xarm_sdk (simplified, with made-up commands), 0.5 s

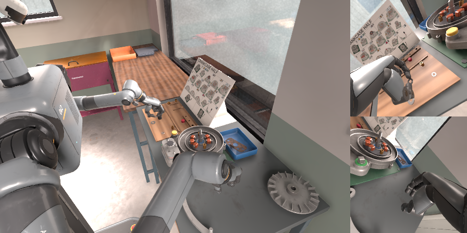R 532 -253 133, -2 -2 -100, 91 42 -2, 30, tips 17 24 124, 26 70 125, 6 70 125, -13 40 67. L 448 309 86, 0 1 -100, -100 3 0, 4, tips 17 -30 108, 25 -57 109, 6 -44 67, -13 -41 60. Base. Camera 286 -575 702, 24 78 -58, 93 -35 -8
right.set_servo_cartesian([532.0, -252.9, 132.7, -178.6, 0.5, 114.9])
right.set_gripper_position(263)
right.move_thumb(16.7, 23.6, 123.5)
right.move_index(25.6, 70.0, 124.6)
right.move_middle(5.6, 69.8, 124.7)
right.move_ring(-13.1, 40.2, 67.0)
left.set_servo_cartesian([448.5, 308.9, 85.7, 179.9, 0.3, -91.9])
left.set_gripper_position(34)
left.move_thumb(17.0, -30.3, 107.9)
left.move_index(24.9, -57.3, 109.2)
left.move_middle(5.6, -44.0, 67.1)
left.move_ring(-13.3, -41.1, 59.7)
base.move(0.0, 0.0, 0.0)

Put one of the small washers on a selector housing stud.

right.set_servo_cartesian([532.0, -252.9, 132.7, -178.7, 0.5, 114.9])
right.set_gripper_position(265)
right.move_thumb(16.8, 23.9, 123.6)
right.move_index(25.4, 69.8, 125.2)
right.move_middle(5.6, 69.3, 124.5)
right.move_ring(-13.1, 40.2, 67.6)
left.set_servo_cartesian([447.6, 188.7, 108.2, 179.9, 0.2, -102.3])
left.set_gripper_position(0)
left.move_thumb(17.4, -33.6, 106.6)
left.move_index(24.9, -53.5, 107.3)
left.move_middle(5.6, -44.0, 67.0)
left.move_ring(-13.2, -41.2, 59.7)
